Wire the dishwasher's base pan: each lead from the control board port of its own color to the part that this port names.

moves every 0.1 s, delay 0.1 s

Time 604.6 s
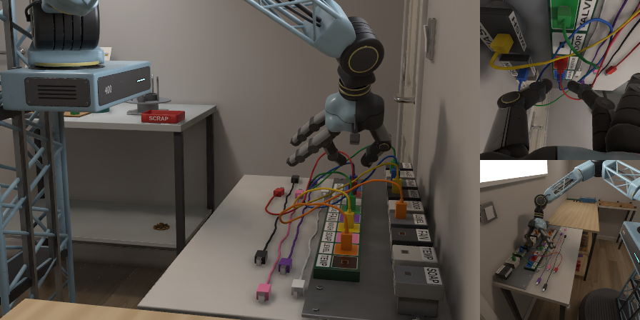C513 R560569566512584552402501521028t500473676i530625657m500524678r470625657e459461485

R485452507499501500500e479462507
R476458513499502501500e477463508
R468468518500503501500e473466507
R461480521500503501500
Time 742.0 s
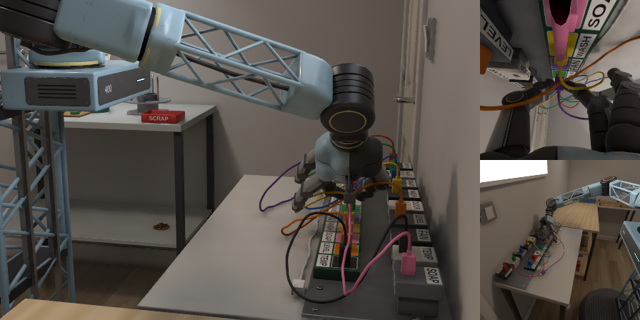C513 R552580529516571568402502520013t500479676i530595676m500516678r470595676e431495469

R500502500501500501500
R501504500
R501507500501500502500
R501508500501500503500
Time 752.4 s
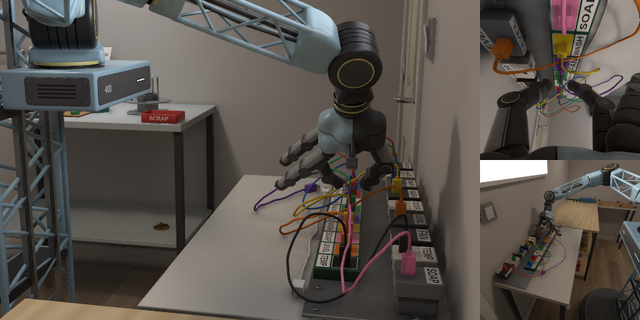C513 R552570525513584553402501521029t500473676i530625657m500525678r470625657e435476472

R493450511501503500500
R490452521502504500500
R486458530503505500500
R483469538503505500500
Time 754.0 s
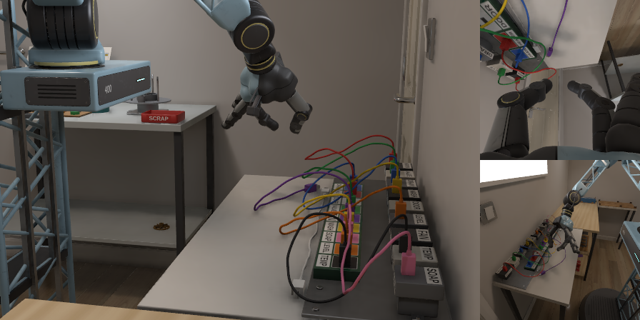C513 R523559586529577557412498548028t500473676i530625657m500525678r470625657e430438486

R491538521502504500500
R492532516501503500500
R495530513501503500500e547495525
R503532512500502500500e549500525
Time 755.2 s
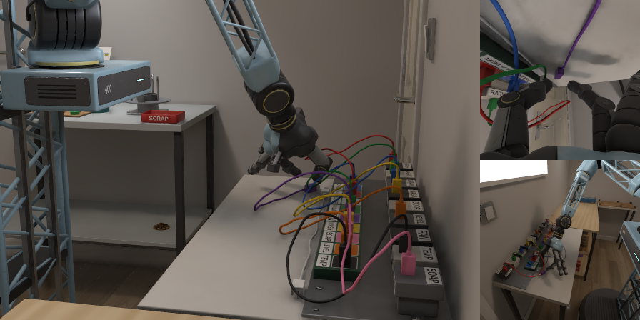C513 R539586594534575557416496555028t500473676i530625657m500525678r470625657e466449494

hold
hold
hold
hold
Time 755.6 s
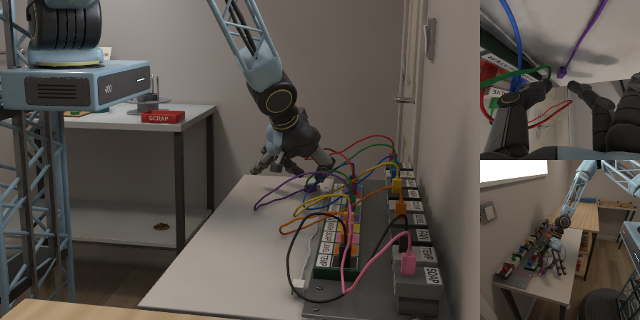C513 R540586593534575557416497555028t500473676i530625657m500525678r470625657e466449494

R499501503500504500500
R498503505501508500500
R497504508500513500500
R495506508500516500500e533470546
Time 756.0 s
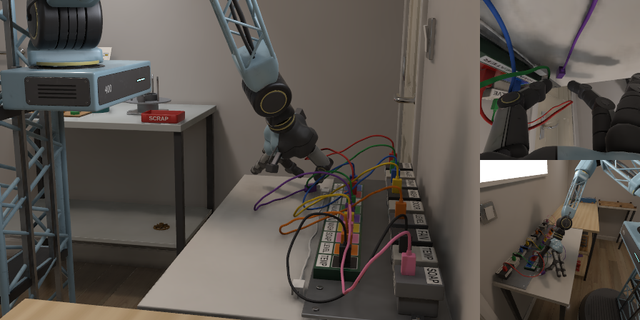C513 R539587595539574555421496561028t500473676i530625657m500525678r470625657e469445498

R496506508500517500500e535474549
R496508507500516500500e534482547
R497508504499510500500e528490537
R498510503499505500500e520499522
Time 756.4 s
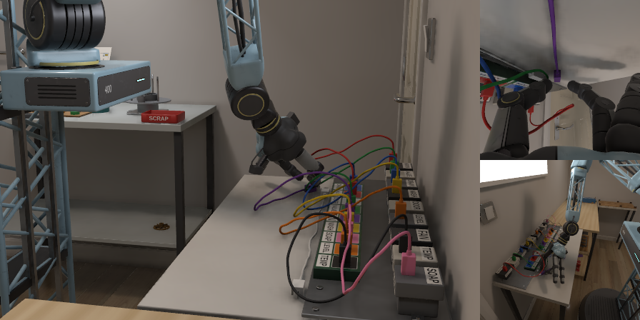C513 R538590598550574545437496577028t500473676i530625657m500525678r470625657e483436517

R499508500e512503511
R499506501e507504505
R499505502e504504502
R499505501
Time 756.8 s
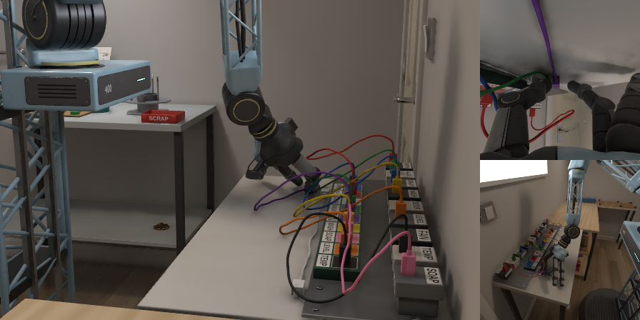C513 R537593598551574544439496579029t500473676i530625657m500525678r470625657e488436523

R500504500
R499504500
R499504501
hold
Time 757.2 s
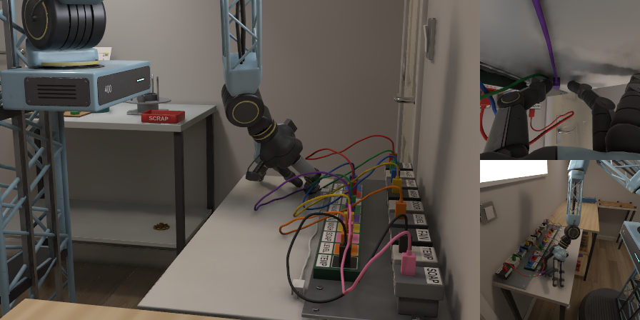C513 R537593598552574543438497579028t500474676i530625657m500525678r470625657e489437523

hold
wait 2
Rt500503500m500496500
Rt500504500m500495500
Rm500495500
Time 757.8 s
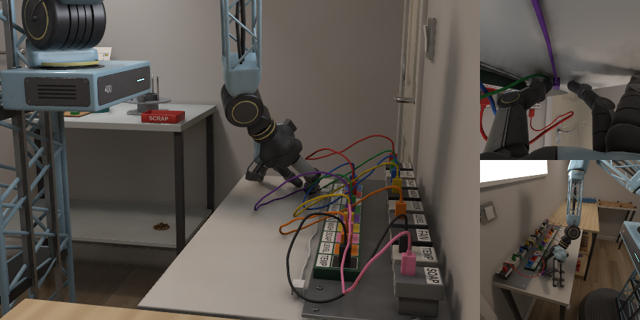C513 R537594598552574543438498579028t500473676i530625657m500524678r470625657e490437524

Rt500504500m500495500
R499504501t500505500m500495500
Rm500495500
Rt500505500m500495500
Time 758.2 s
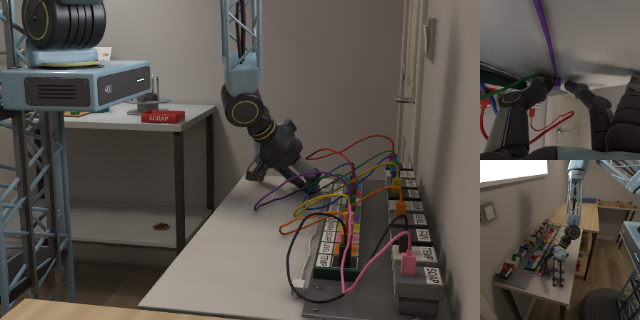C513 R538593598552574543439498579020t500475676i530625657m500518678r470625657e489437524

Rt500506500m500495500
Rm500494500
Rt500506500m500494500
Rt500507499m500494500
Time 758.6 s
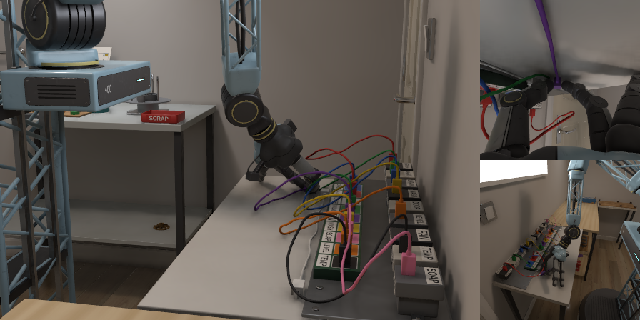C513 R538593598552574543439498579014t500476677i530625657m500513678r470625657e489436524

Rt500506498m500495498r500499501
Rt500512496i500497503m500487494r500495505
Rt500516494i500493506m500480490r500493506
R499503502t500517494i500491508m500480490r500493506
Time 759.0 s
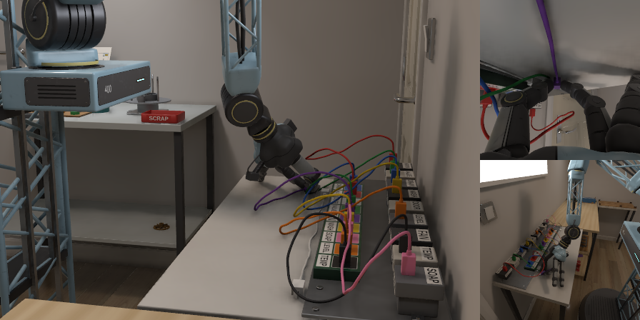C513 R538593598553574543439498579009t500477677i530624658m500509678r470623659e489436524

R499500502i500492507r500492506e500498502
R500493501500499501500i500492506r500492506e499488510
R501484499498497500500i500492506r500492506e494477516
R504475495494494499500t500512496i500493505m500486493r500492505e486466519
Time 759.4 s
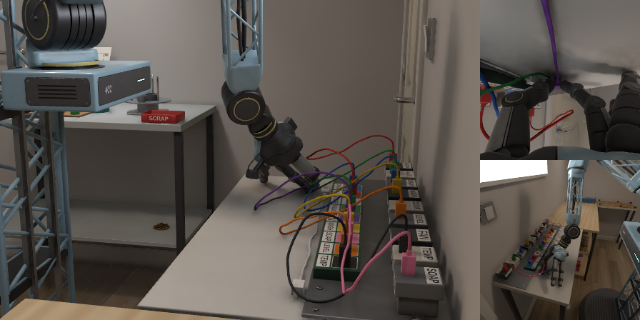C513 R538592598551574543438498578008t500478676i530613666m500510678r470613666e489435526

R506470492491491499500t500508498i500494504m500490496r500492505
R508466490488489498500t500509497i500497502m500489495r500493504
R509464488487488497500t500510497m500486495r500492504
R510463488486487497500t500511496i500499501m500484493
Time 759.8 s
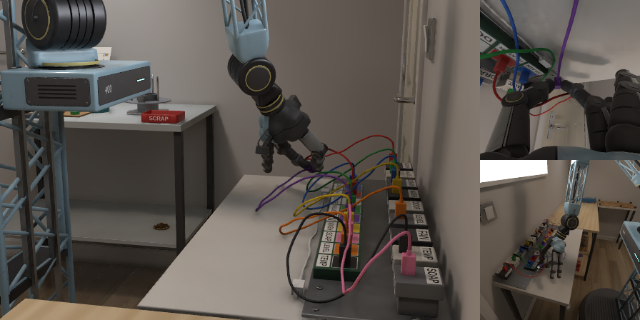C513 R540579595548579539428510569009t500478676i530607671m500511679r470604672e482419534

R510464488486487497500t500513495m500483492r500494503
R510467486485487497500t500514495i500499500m500481491r500494503
R510471484485486497500t500515495i500501499m500479490
R512475480485486497500
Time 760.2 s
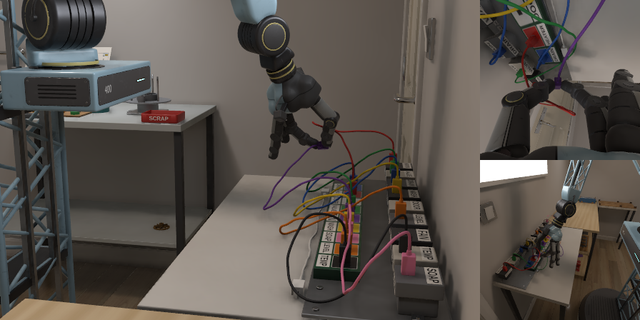C513 R544565589545584531417526550008t500479676i530604673m500511679r470597675e469404544

R512480475486487497500
R512485473486487496500
R512487471486487496500
R512488471486487497500
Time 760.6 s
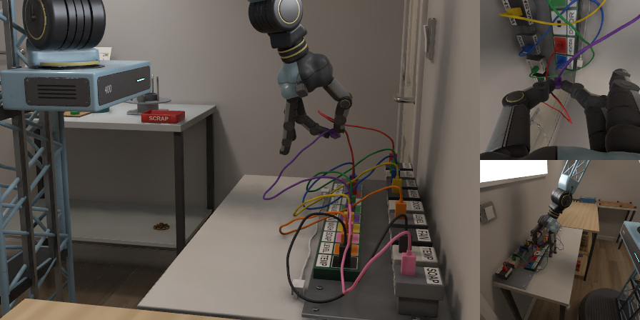C513 R549557579544587522412539526008t500479676i530603673m500511679r470595676e461399544

R513488469485487497500
R512488469485487496500e494494507
R512488470485487496500e495493510
R510489469486487497500e496493509
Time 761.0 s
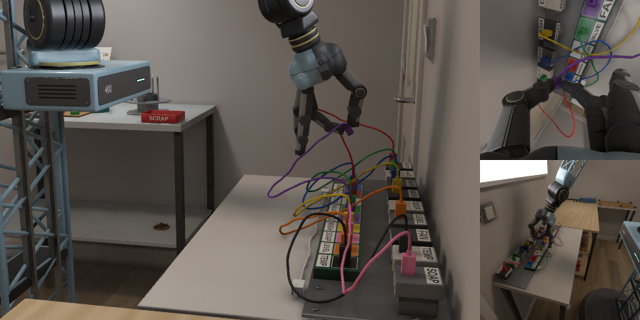C513 R554552566545588512411546500008t500479676i530603673m500511679r470595676e457397543

R509491466486487497500e498494510
R507494467486488497500e500494512
R503496469487489497500e502495516
R502498469488489497500
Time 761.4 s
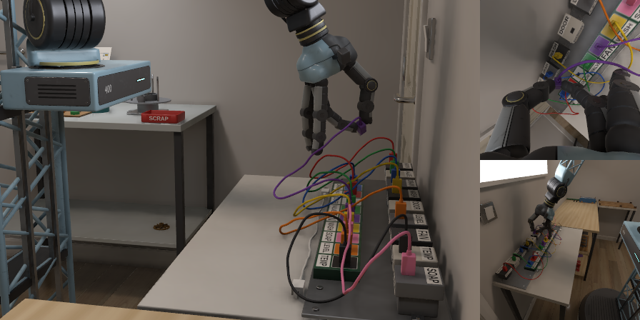C513 R558549552548588503416547474008t500479676i530603673m500511679r470595676e456395545

R502499470489490497500
R501499471489491498500
R501498471489491498500e513496529
R501498465488489497500e514499523
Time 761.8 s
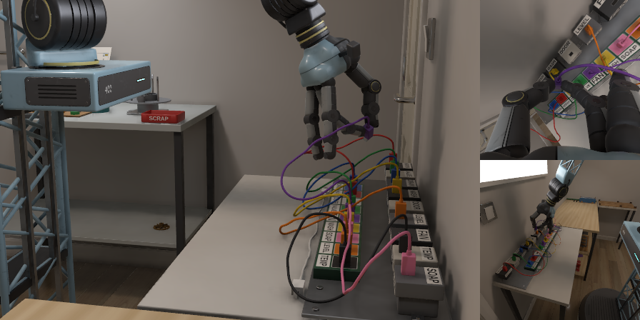C513 R558548540551586496423544455008t500479676i530603673m500511679r470595676e459393554

R501499460486487497500e516502520
R501499459485487497500e516504517
R501499460485487497500e516506512
R501499459485487496500e517508507
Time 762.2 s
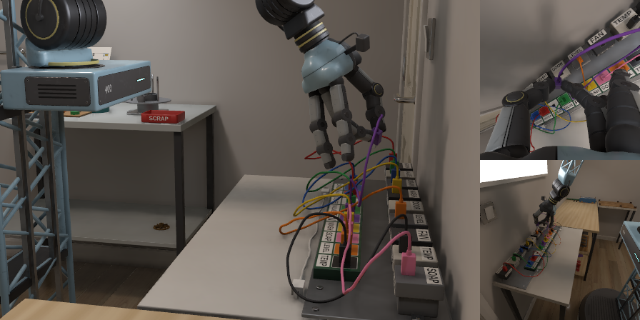C513 R559548524556582490435537434008t500479676i530603673m500511679r470595676e465394561

R501500458485487496500e517510503
R501502459486487497500e519512499
R501506461486487497500e521515496
R502513463485487496500e527521494
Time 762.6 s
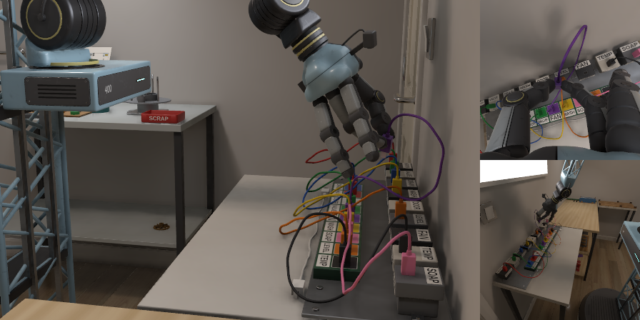C513 R560548507563577486452524416008t500479676i530603673m500511679r470595676e471398562

R503521467485487496500
R505527472486488496500
R505531475487489497500
R503532481490491498500
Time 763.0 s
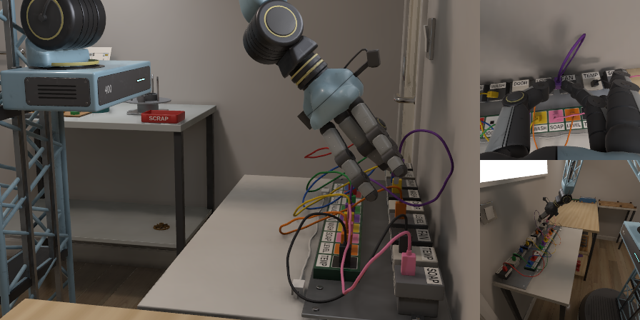C513 R561557493569570483470508405008t500479676i530603673m500511679r470595676e484408559

R502529487493494498500
R501525494496497498500
R501520498
R500513500t500512495m500481491
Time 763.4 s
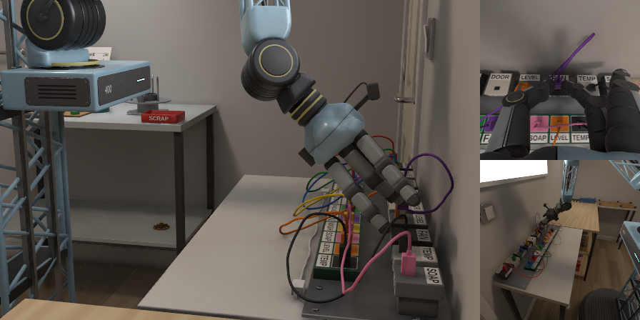C513 R562567488572567483477500403008t500479676i530603673m500511679r470595676e495421555

R500507500t500509497i500504497m500487495r500499500
Rt500507498m500489496
R500501501i500505497
Rr500501500
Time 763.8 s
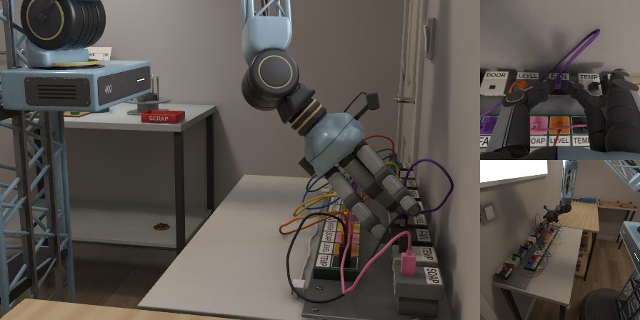C513 R563571488572567483477500403009t500479677i530602674m500511679r470594677e497424554

Rt500508497
hold
hold
R500502499500501500500
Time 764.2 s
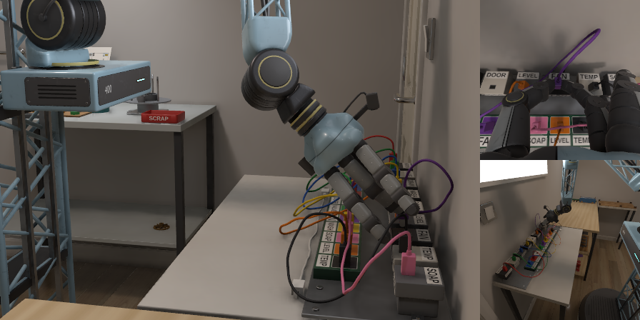C513 R563571488572567483477500403009t500479677i530608671m500511679r470595676e497424554

R499504499500501501500
R499505499500501501500
R500505499500501501500
R501506499500501500500
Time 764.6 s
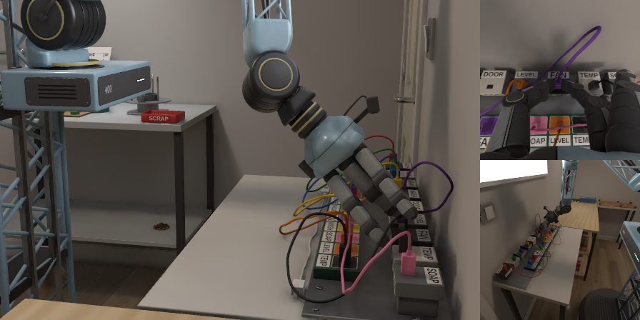C513 R562573488572567482476499403009t500479676i530608670m500511679r470595677e498425554

R501505500
R501504500
hold
Rt500508497m500486494
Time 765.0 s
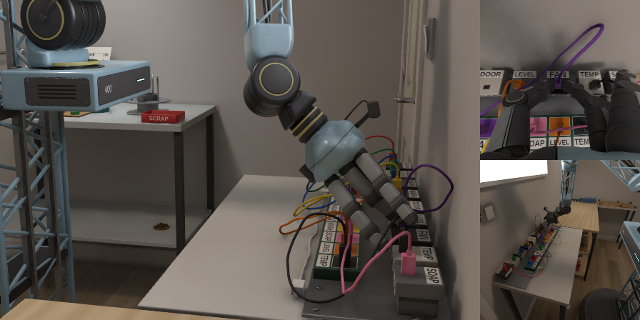C513 R563574488572567481475499403009t500479676i530608670m500511679r470595677e499426554

R500502500t500510497m500484493
Rt500511496m500482492
Rt500512496m500480491
Rt500513495m500479490
Rt500514495m500478489
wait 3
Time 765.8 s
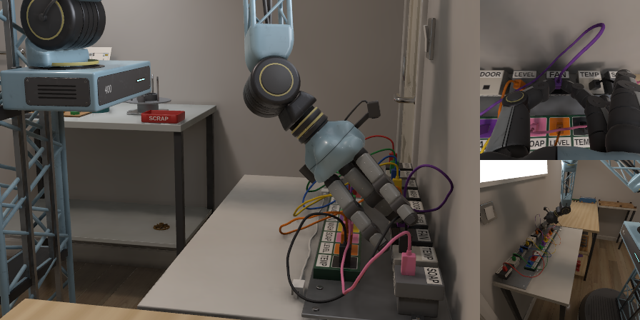C513 R563574488572567481475499403008t500480676i530608670m500511679r470595677e499426554

hold
R500500500
R500498500
R500497500
R500496500t500510497m500484493r500499500
R500497500t500507498m500488495
hold
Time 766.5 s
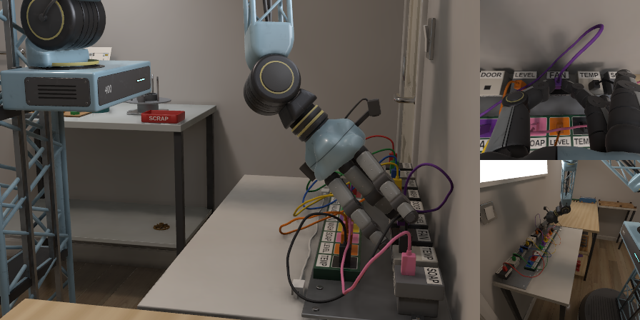C513 R563573488572567481475499403008t500479676i530608670m500511679r470595677e499426554

Rr500501499
hold
hold
R499500500498500500500
R499501501497500501500
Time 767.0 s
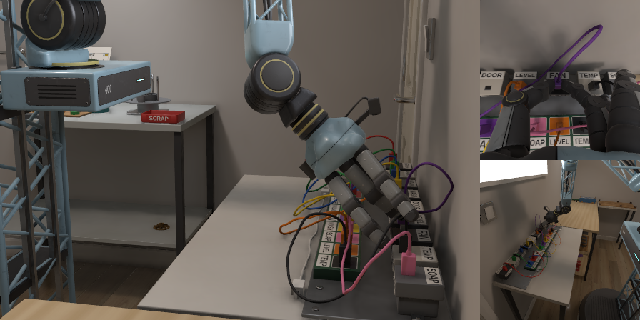C513 R563573488572567481475499403009t500479677i530608670m500511679r470595676e499425554

R499502501497500501500
R500503500498500500500
R500504500
R501503500
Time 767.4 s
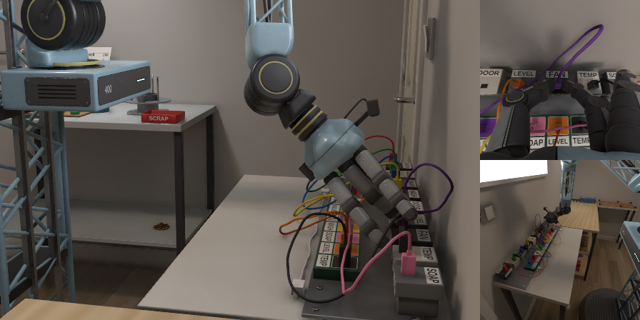C513 R562574488571567479476496403009t500479677i530608670m500511679r470595676e500426556

hold
hold
hold
R500501500
hold
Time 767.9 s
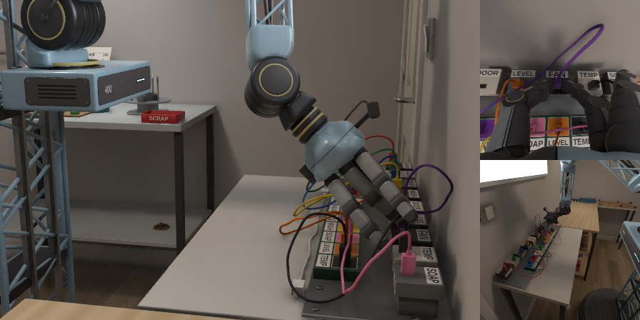C513 R563575488571567479475496403009t500479677i530608670m500511679r470595676e501427556

R500502500
hold
Rt500508497m500487494
Rt500509497m500485494
Rt500511496m500483492
Rt500512496m500481492
Rt500513495m500480490
Rt500514494m500478489
hold
R501501500t500514495
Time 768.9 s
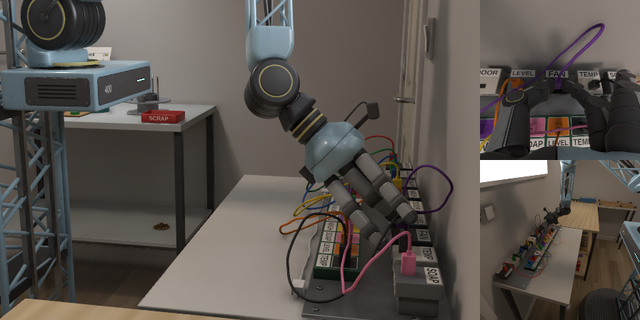C513 R563575488571567479475496403008t500480676i530608670m500511679r470595676e501427556

hold
Rt500516494m500475487
Rt500519492m500470484
Rt500520492m500469483
R501503500
R501505499
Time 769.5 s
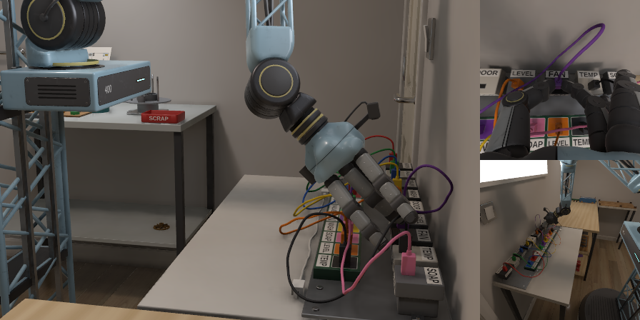C513 R563575488571567479475496403008t500480676i530608670m500511678r470595676e501427556

R502505499
R502505500
hold
hold
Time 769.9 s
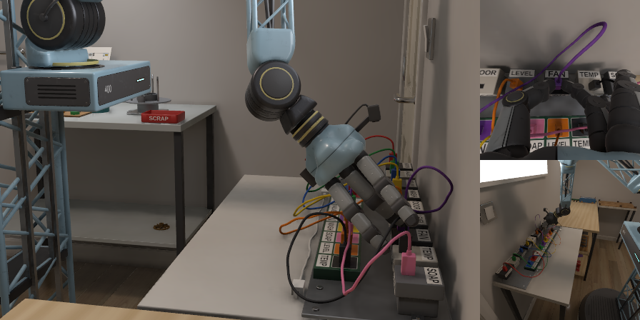C513 R563576487571567479475496403007t500480676i530608670m500511678r470595676e502428556

hold
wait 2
Rt500518493i500501499m500473486r500503499
Rt500510496i500505496m500487493r500513494
Rt500501499i500510493m500503498r500522487
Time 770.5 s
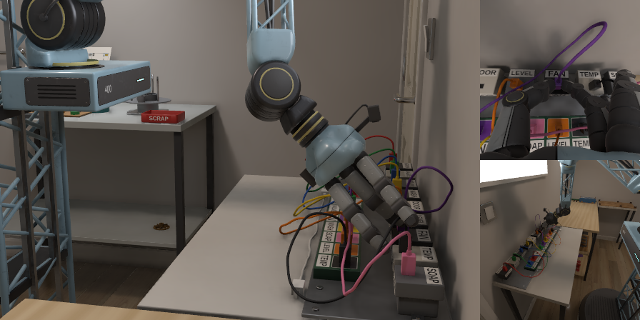C513 R563576487571567479475496403008t500480676i530608670m500511678r470596675e502428556

Rt500498500i500512491m500509500r500521486
Rt500497500m500509500r500516489
Ri500506495m500508500r500511492
Rt500498500i500505496m500503500r500507495
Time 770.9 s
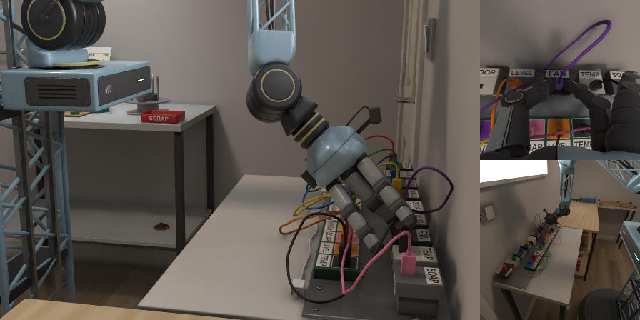C513 R563577488571567479476496403018t500478676i530616664m500519678r470620661e502429556

Ri500505496
R500500500501500502500t500500501m500499500
R501499500502500505500t500501500i500505496
R502498501503500508500t500501500i500505496
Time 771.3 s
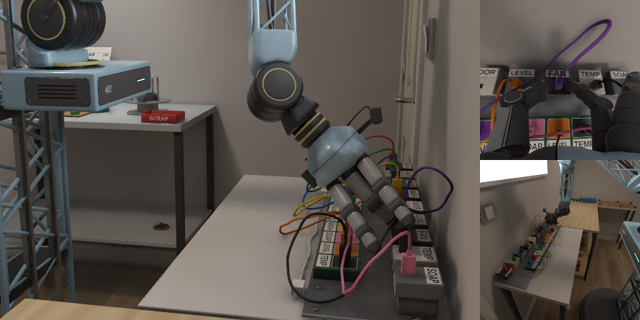C513 R563577488570569480476496403021t500477676i530620661m500521678r470624657e502429556

R503498501505499512500
R503498501506499514500e479483482
R503497499505499512500e477484477
R502497499504499510500
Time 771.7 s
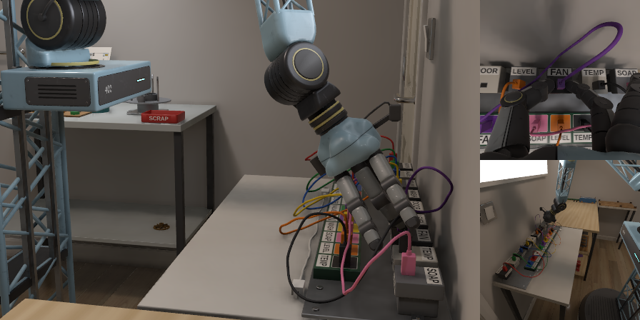C513 R564577488558580485477499403020t500478676i530624657m500521678r470625657e496423552

R503498500503499509500e489494488
R503498500503499509500
R502499500503499507500e498500498
R500499499501500504500
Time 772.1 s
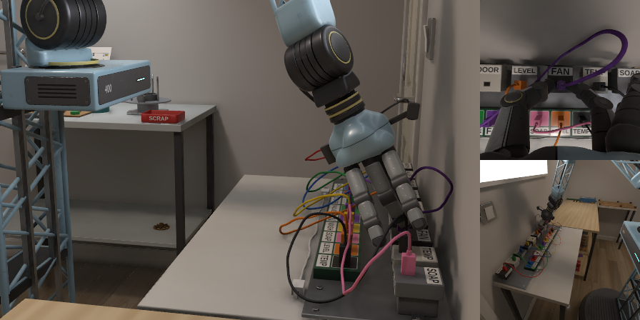C513 R565576488548587489478500402020t500478676i530625657m500521678r470625657e491420547

hold
hold
hold
hold
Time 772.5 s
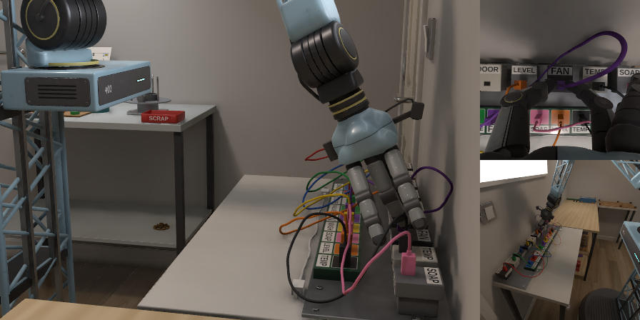C513 R565576488546588489478500402020t500478676i530625657m500521678r470625657e491420547

Rt500503500m500498500
Rt500505500m500496500
Rt500505500m500496500
Rt500505500m500496500
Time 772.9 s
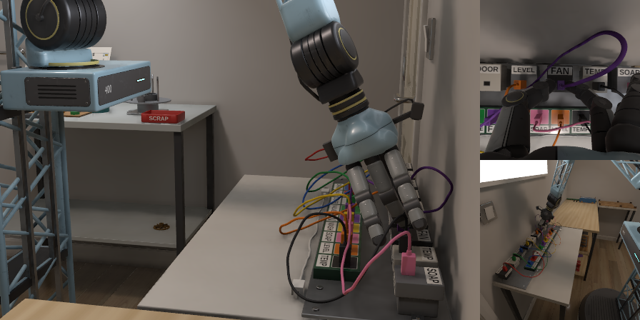C513 R565576488546588490478500402015t500480676i530625657m500519678r470625657e491420547

Rt500505500m500495500
Rt500502499m500497499
Rt500515493i500496503m500477490r500496503
Rt500527487i500493506m500461478r500493506
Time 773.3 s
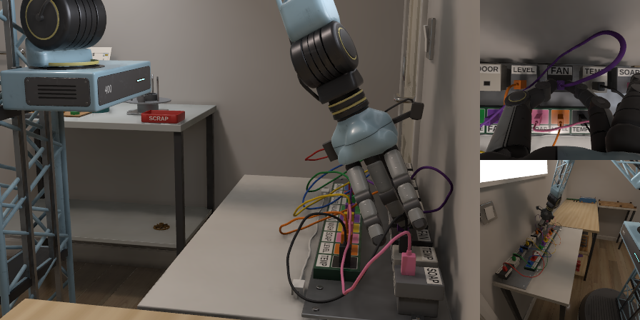C513 R565576488546588490478500402011t500483676i530624657m500517678r470625657e491420547

Rt500532482i500493506m500453470r500493506
R500501500i500492506r500492506
R500504500i500492506r500492506
R501506500i500492506r500492506
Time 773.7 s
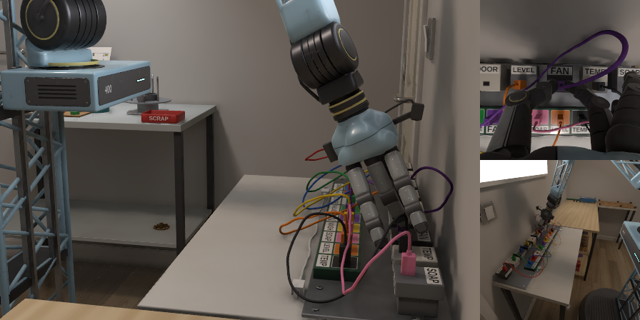C513 R565576488546588489478500402007t500486675i530616664m500516677r470616664e491421547

R501509500i500492505r500492505
R501512501t500529484i500492505m500454471r500492505
R501514501i500492505r500492505
R501515501i500492505r500492505
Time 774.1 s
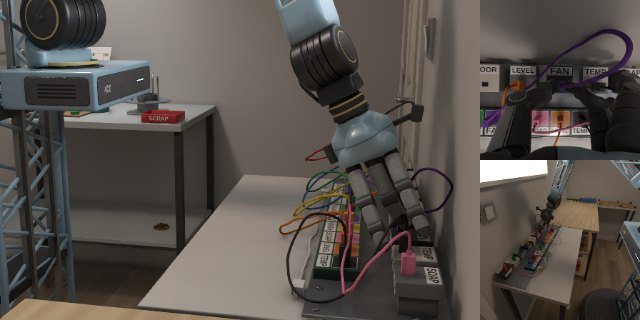C513 R565577488546588489478500403006t500487674i530606671m500516677r470606671e491421546

R502516500
hold
R501515500
hold
